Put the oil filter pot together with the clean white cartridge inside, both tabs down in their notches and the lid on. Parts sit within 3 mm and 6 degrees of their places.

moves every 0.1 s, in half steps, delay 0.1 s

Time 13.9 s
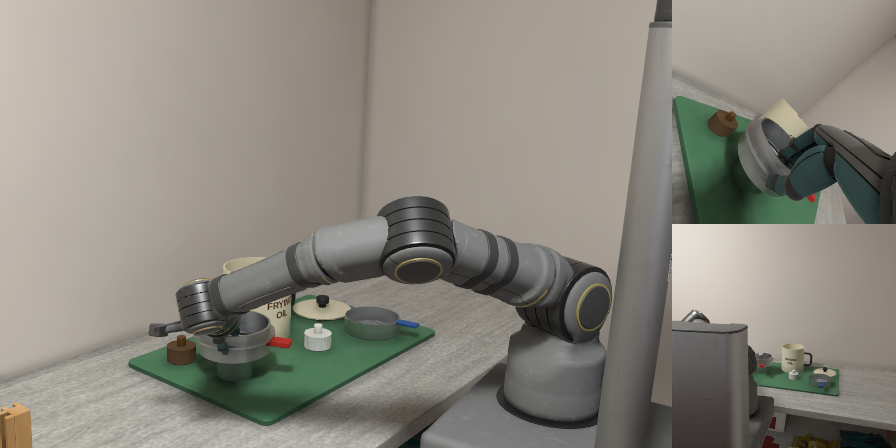C513 R460618533505590543510456589010t513526605i518548605m503551605e526555465

Rm500497499
hold
R501496502
R501484502
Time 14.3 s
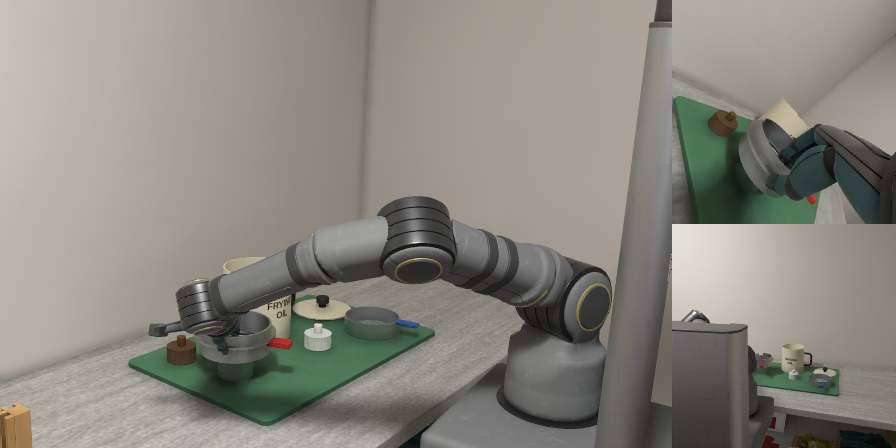C513 R460618533505590543510456589010t513527604i517548605m503550605e526555465

R502468503500496500500
R503444508500488500500
R506426511500478500500
R509408518498468501500t500509497i500493498
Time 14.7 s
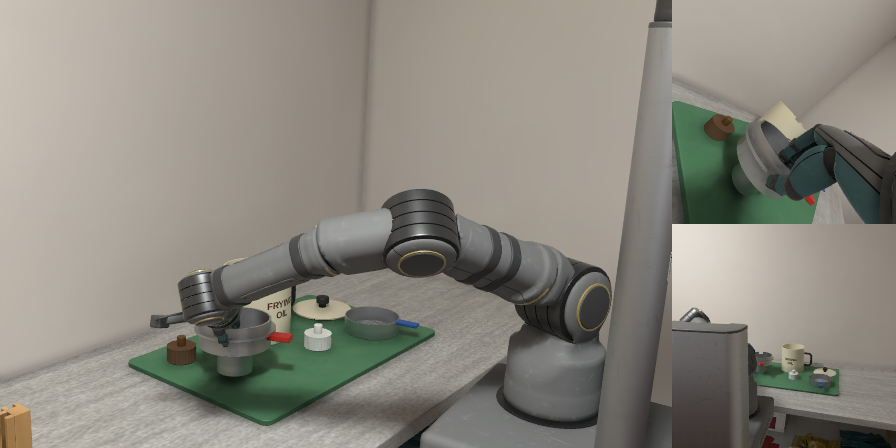C513 R460613533504590543508456590010t513527604i517549605m503551605e527552465

R512400529497462500500t500510497i500492497m500496498
R516400538497458500500t501511497m500495498
R519406546497456500500
R523414553497456500500
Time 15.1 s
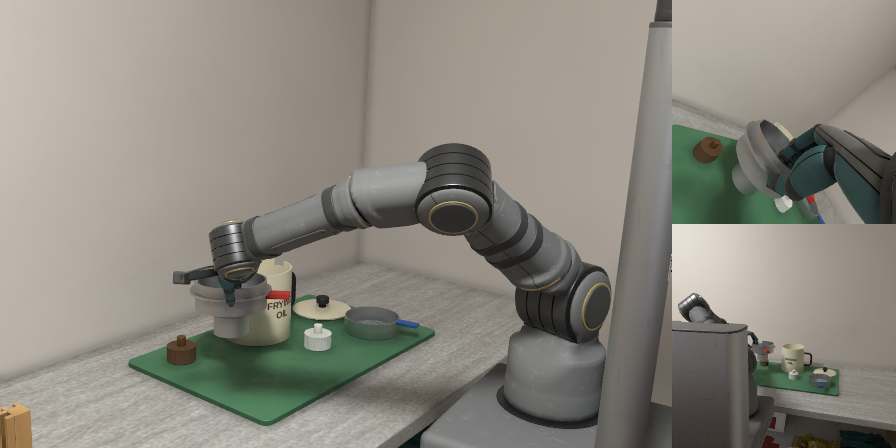C513 R462596537495591542489458590010t512527604i518548605m503551605e537537465

R524422562499456498500
R526432568499456498500
R528440574499456498500
R530452580497456500500
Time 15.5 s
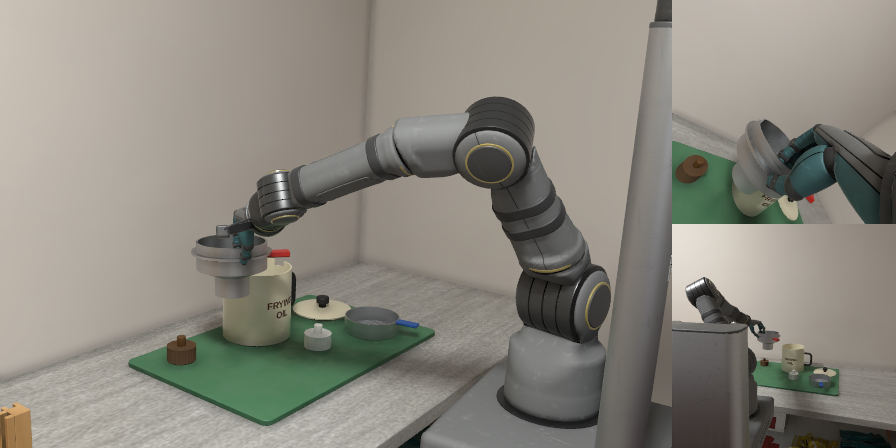C513 R465582547485591538465459584010t513527604i518548605m503550605e549525473

R531462584497456500500
R529472578497462500500
R526480568499468498500
R522486559499474498500
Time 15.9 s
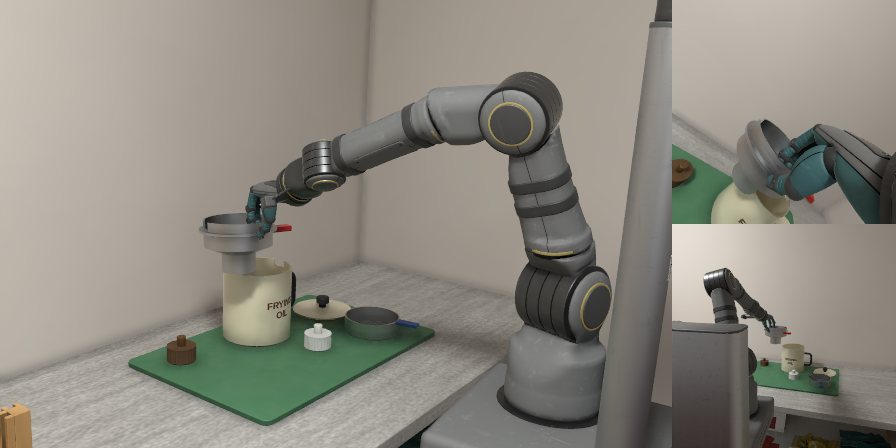C513 R470576560477592531443462573010t513527604i518548605m503550605e559517487

R518490554500476500500
R516492548500480500500
R517494545500482500500
R516496541500484500500
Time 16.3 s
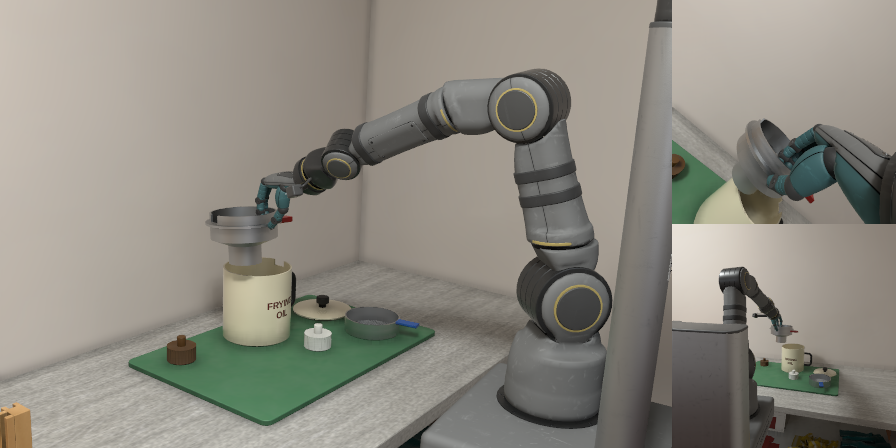C513 R473574569473593526433463564010t513527604i518548605m503550605e564516497

R516498541500484500500
R516500541500484500500e514504542
R520504553499478498500e514510552
R523506568500474500500e515516566
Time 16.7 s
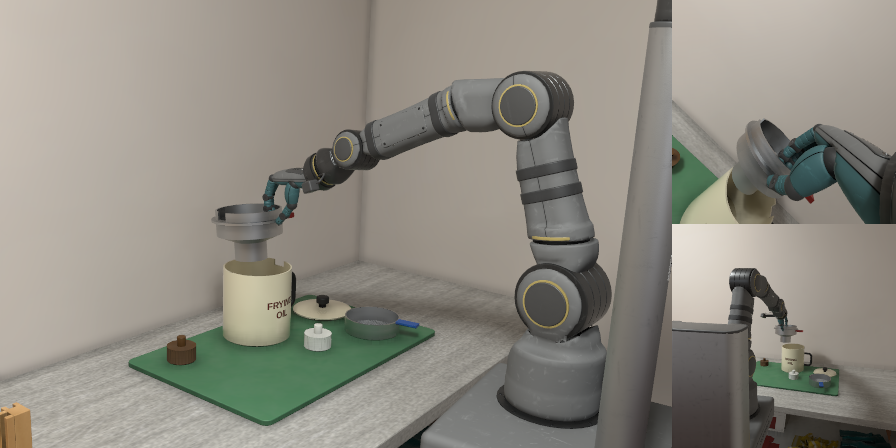C513 R476574576472593523427463557010t513527604i518548605m503550605e567516504

R523506568500474500500
R521502557500480503500
R512502533501488502500
hold
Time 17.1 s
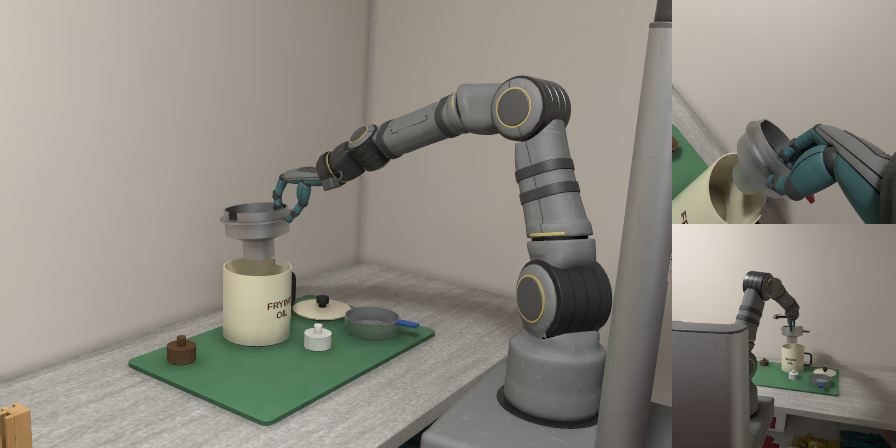C513 R480575587469593519419464547010t513527604i518548605m503550605e569519515

R501500504
hold
hold
hold
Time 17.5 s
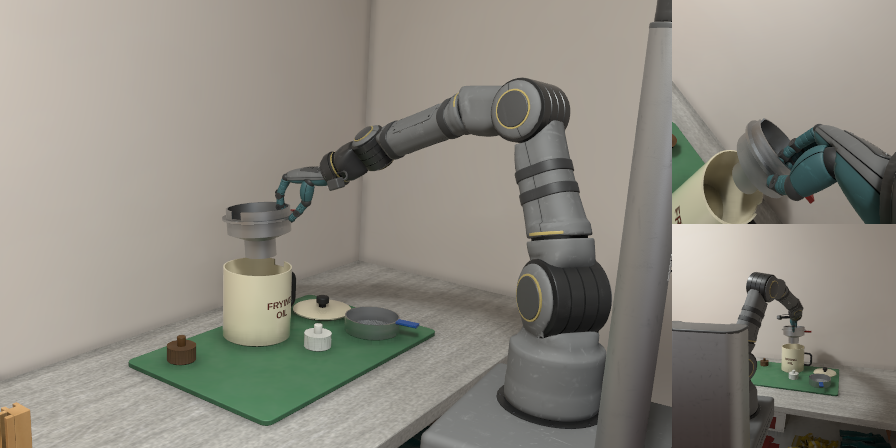C513 R480575589468593518418463545010t513527604i518548605m503550605e570520517

hold
hold
R499498498
hold
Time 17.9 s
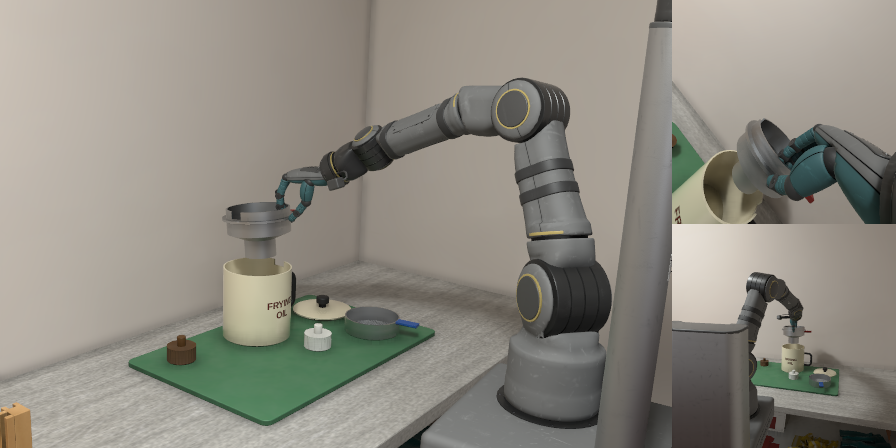C513 R480575589468593518418464545010t513527604i518548605m503550605e570520517

hold
hold
R502518499500500503500
R502538499501500504500
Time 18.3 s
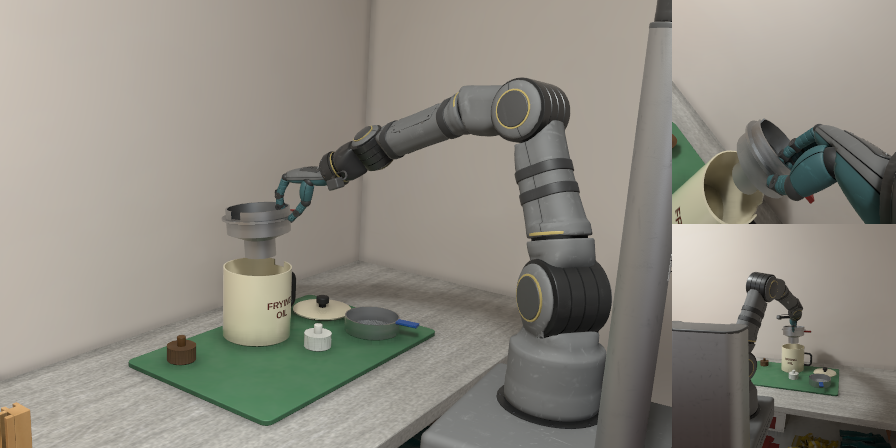C513 R480575588468593518418464545010t513527604i518548605m503550605e570520516

R503562498502502506500
R503572498502502506500
R503564498
R503546500502500503500
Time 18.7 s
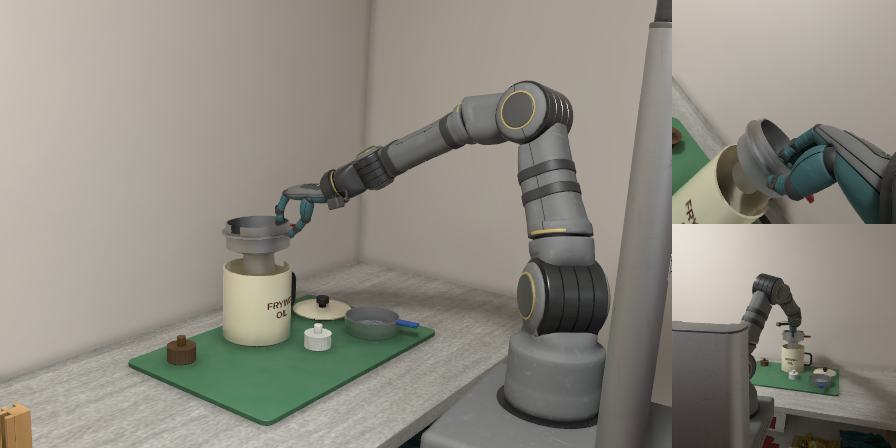C513 R480585588466592519420461545010t513527604i518548605m503550605e574522523

R500524500
R500508500501500502500
hold
hold
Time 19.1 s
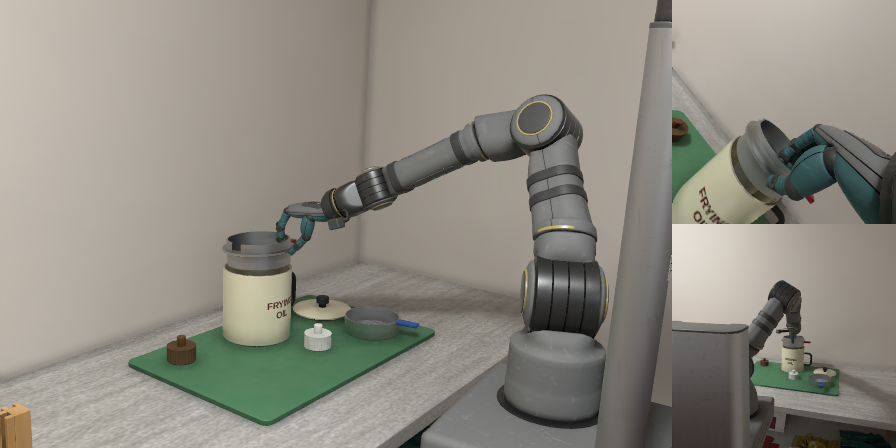C513 R481591588465591520420460545010t513527604i518548605m503550605e581527532

hold
hold
hold
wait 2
R500506500
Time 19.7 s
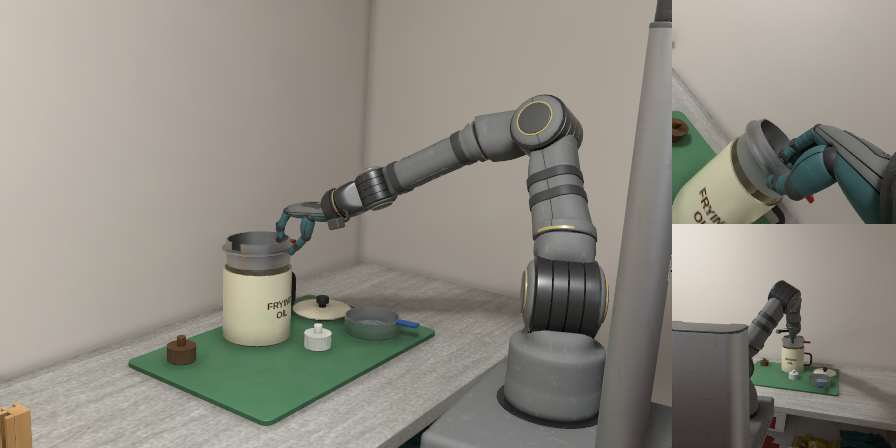C513 R481591588465591520420460545010t513527604i518548605m503550605e581527532

R498514501500502500500
R498516501501502502500
R497516502
R500522500502500503500
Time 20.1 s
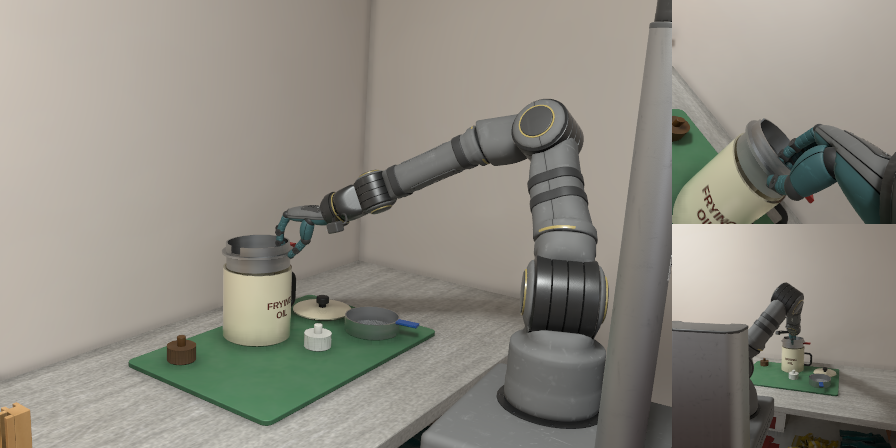C513 R481593588465592520421460545010t513527604i518548605m503550605e582530534

R501524502505500506500e547566555
R503522500504500509500e547568552
R501518502e535556539
R500516500e519538526
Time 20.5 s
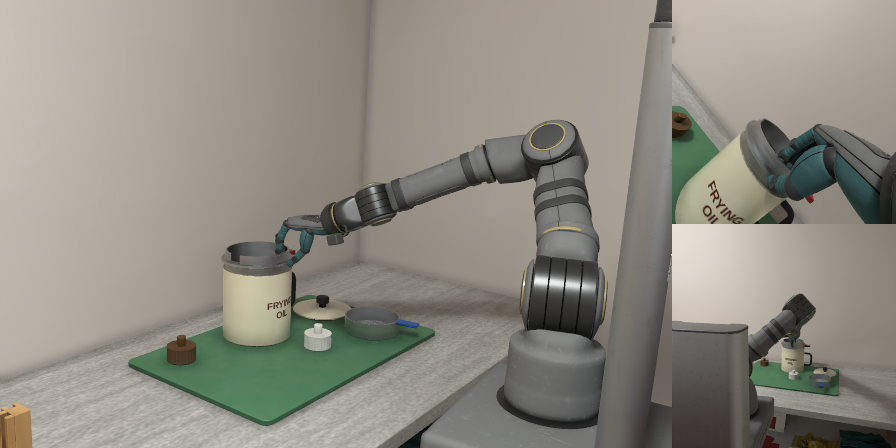C513 R481597588463590522422457545010t513527604i518548605m503550605e589539543

R499516498
R500514500
R500512500
hold
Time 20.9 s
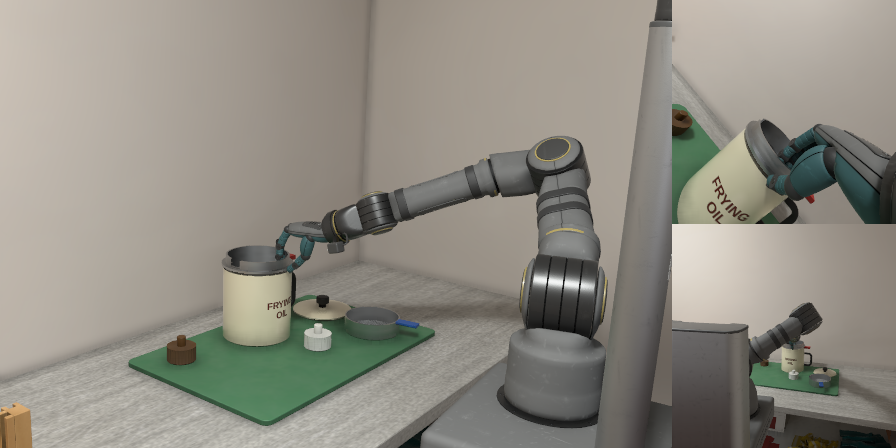C513 R481600588461589523422455544010t513527604i518548605m503550605e591544546

hold
hold
hold
hold
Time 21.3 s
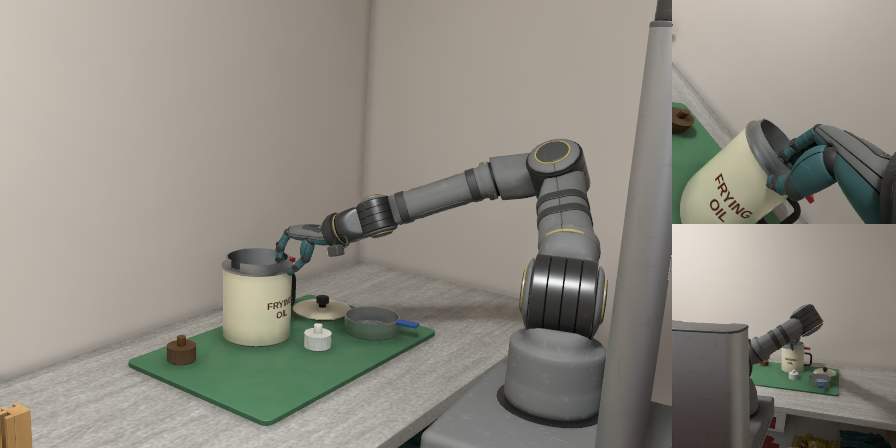C513 R481601588461589523422455544010t513527604i518548605m503550605e591545547

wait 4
R500498500t500506499i500496499m501498499
R500496500t500501500i500499500m500499500
Rt500499500i500501500m500501500
R500496500t500499500i500502500m499502500
R500494500t500498500i500502500m500502500
R500488500t500501500i500499500m500499500
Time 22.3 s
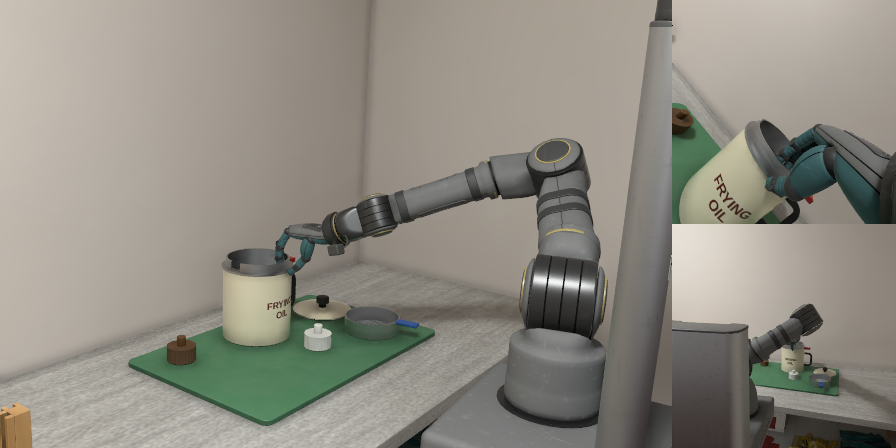C513 R481600588461589523423455544014t512525605i518550606m503552606e591545546

R500474500t500496500i500504500m500505500
R504462499499496496500t500491500i500511500m500510500
R527458490499488488500t500492500i500511500
R550462480500480483500
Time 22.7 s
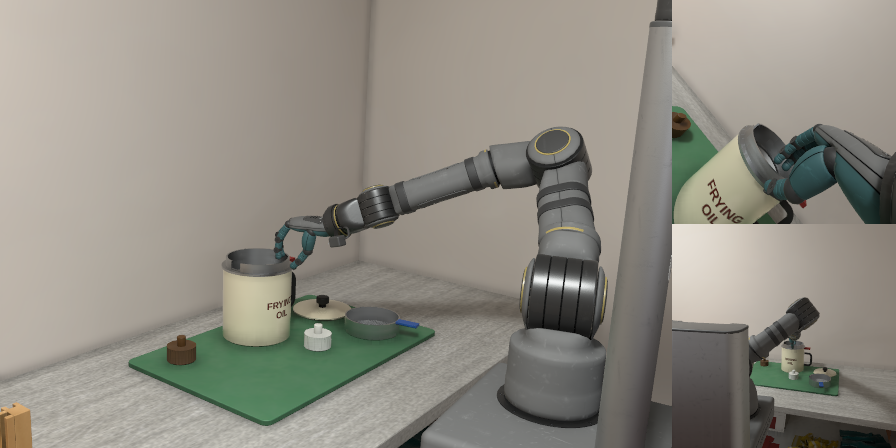C513 R481596588462590522421456543026t512519605i518557606m503559606e590540543

R568494477499472478500
R569534478498468474500
R555574483500466470500
R540594487502466469500
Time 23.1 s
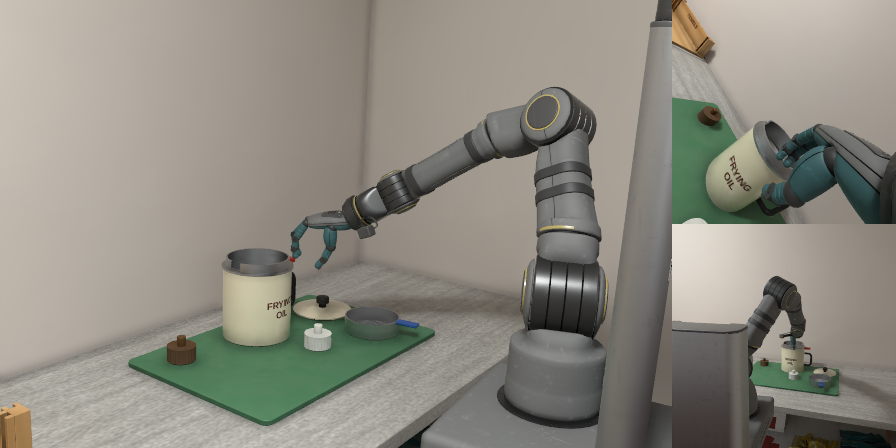C513 R492597584471594516410468529033t512516605i518562606m503562606e583524527

R523600490504466472500
R512596493504470475500
R505580496503476480500
R502560499502484486500
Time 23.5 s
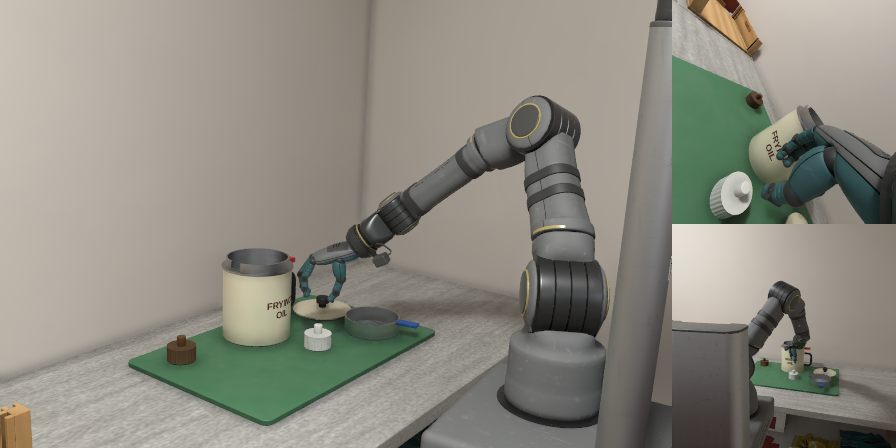C513 R497614582484598514402483510033t512516605i518562606m503562606e579527532

R502538499502490493500
R500522500502494496500
R500510500
hold
